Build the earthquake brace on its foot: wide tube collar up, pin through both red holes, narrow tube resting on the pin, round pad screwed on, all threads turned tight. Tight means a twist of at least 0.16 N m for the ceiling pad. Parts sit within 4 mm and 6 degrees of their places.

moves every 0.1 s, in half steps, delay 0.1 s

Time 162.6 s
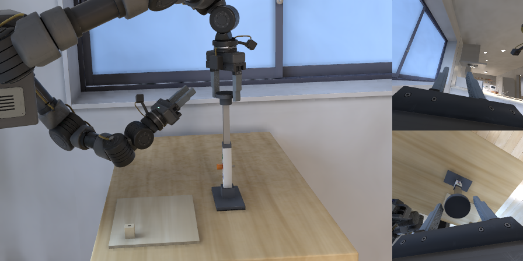C513 R517566654500600501565501424072e476486606 L492568710574442534541500409041e391602720

R498450498
R497442490e480458498
R492448467
R485464441
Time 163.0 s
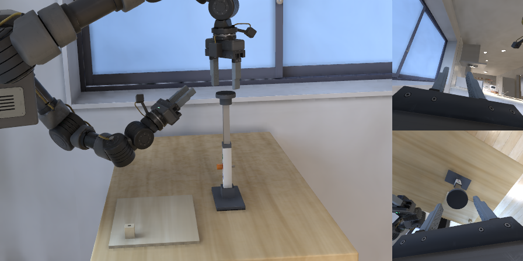C513 R516555650500600501565501424072e473479605 L492568710574442534541499409041e391602720

R483482421
R482490417
R484496429
R486498449
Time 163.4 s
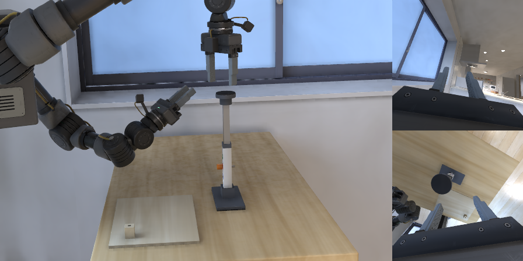C513 R513553637500600501565501424072e474475587 L492568709574442534541500409041e391602720

R491498475
hold
hold
hold
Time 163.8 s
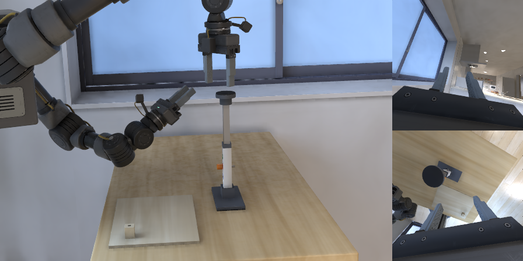C513 R512553633500600501565501424072e474475583 L492568710574442534541500409041e391602720

hold
hold
hold
R500500500
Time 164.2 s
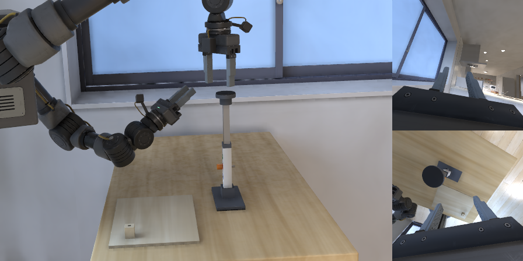C513 R512553633500600501565501424072e474475583 L492568710574442534541500409041e391602720

hold
hold
hold
hold
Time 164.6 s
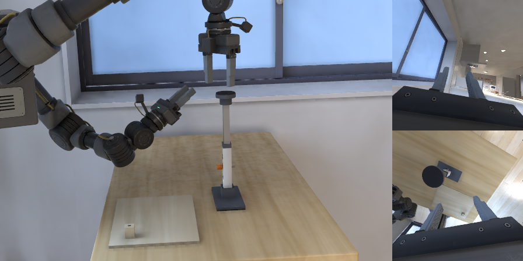C513 R512553633500600501565501424072e474475583 L492568710574442534541500409041e391602720

done
